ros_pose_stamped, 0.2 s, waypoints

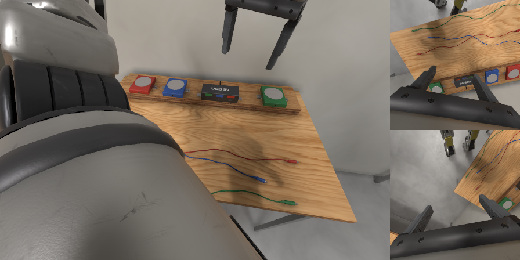R 379 -139 477, 0 0 -100, 0 100 0, 110. L 352 237 369, 2 5 -100, -30 95 5, 86. Base. Head 53 52. Camera 85 60 509, 37 49 -79, 80 -60 0
right_pose: {position: {x: 0.3789, y: -0.1394, z: 0.4774}, orientation: {x: 0.000, y: -1.000, z: -0.001, w: 0.000}}
right_gripper: {position: 0.1100}
left_pose: {position: {x: 0.3522, y: 0.2372, z: 0.3690}, orientation: {x: -0.153, y: 0.988, z: 0.025, w: 0.016}}
left_gripper: {position: 0.0860}
base: {forward: 0.0000, left: 0.0000, turn_left: 0.000}
head: {pan: 0.922, tilt: 0.905}

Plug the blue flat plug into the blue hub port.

right_pose: {position: {x: 0.3789, y: -0.1393, z: 0.4775}, orientation: {x: -0.001, y: -1.000, z: 0.000, w: 0.000}}
left_pose: {position: {x: 0.3418, y: 0.2776, z: 0.3402}, orientation: {x: -0.218, y: 0.975, z: 0.040, w: 0.023}}
left_gripper: {position: 0.0800}
base: {forward: -0.0001, left: 0.0000, turn_left: 0.000}
